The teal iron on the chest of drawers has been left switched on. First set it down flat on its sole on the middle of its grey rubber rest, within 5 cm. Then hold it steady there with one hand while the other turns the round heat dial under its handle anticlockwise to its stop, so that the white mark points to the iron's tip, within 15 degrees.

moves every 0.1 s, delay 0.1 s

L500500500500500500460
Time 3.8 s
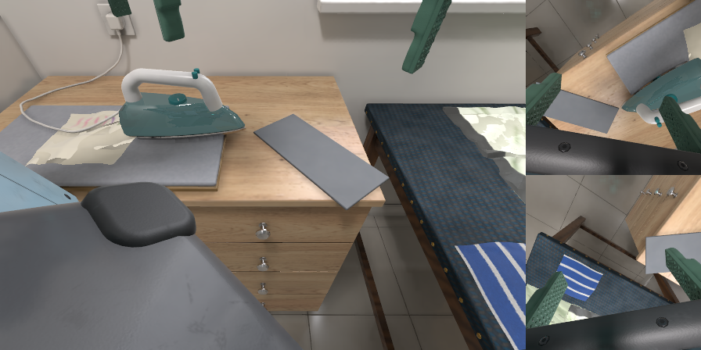C547 R542519289500600500429500570110e577490225 L467519326501600500429501570110e397481297

L497504507501503500460
L493511517503509499460
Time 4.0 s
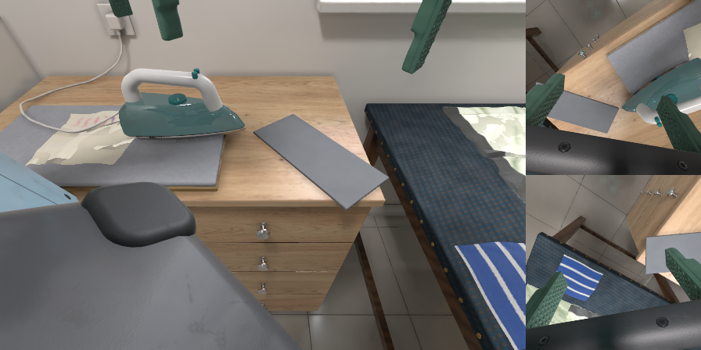C547 R542519289500600500429500570110e577490225 L467519327501600500430500572089e397481298

L488520530505516497473
L483527541507521497500
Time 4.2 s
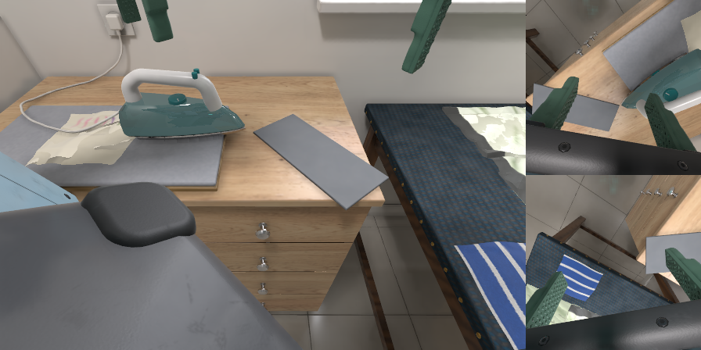C547 R542519289500600500429500570110e577490225 L465523333503600503438499579062e394487302

L480530548508524497500
L480531550509525496500e481553522
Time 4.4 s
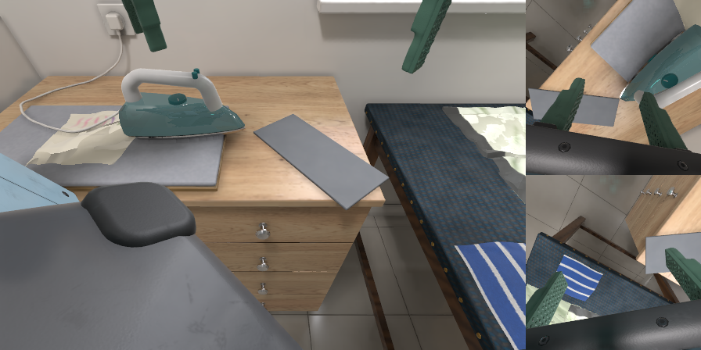C547 R542519289500600500429500570110e577490225 L461530343507599508453496588062e390497307

L480531550509525496500
L481531548509524497500
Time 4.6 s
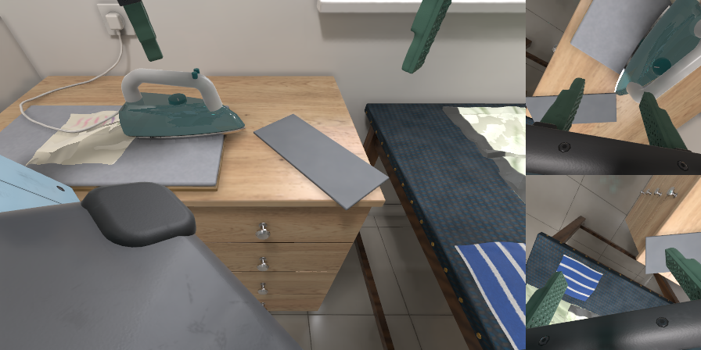C547 R542519289500600500429500570110e577490225 L456536353512598513470491595062e386509311

L483529544509523497500e491541508
L485525539508521497500e491519497
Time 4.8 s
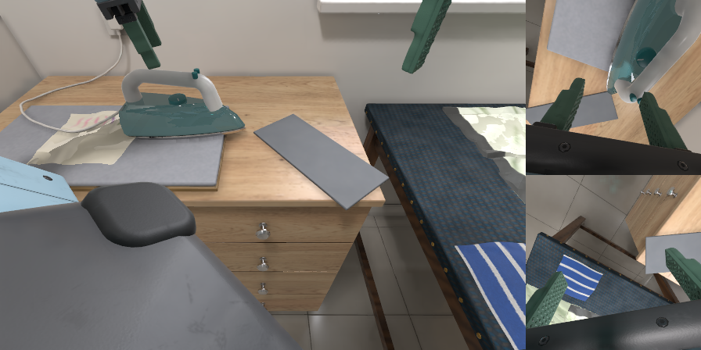C547 R542519289500600500429500570110e577490225 L453543363517597517486486598062e384519314

L486521533507517498500
L488516526505513499500
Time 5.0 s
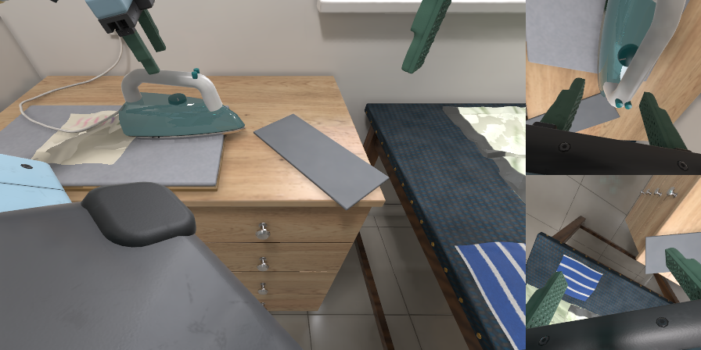C547 R542519289500600500429500570110e577490225 L450547370522596519499481598062e383521313

L492510517504509499500
L496504508
